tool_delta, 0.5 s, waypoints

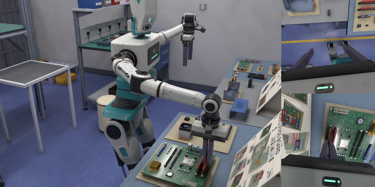R 256 702 927, 0 100 0, -90 0 44, 5. L 279 497 1651, 0 100 0, -36 0 -93, 128. Base. Camera 756, -1 40 92, 100 2 0

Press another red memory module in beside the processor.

R499500521500500500495 L501500500 B500500500
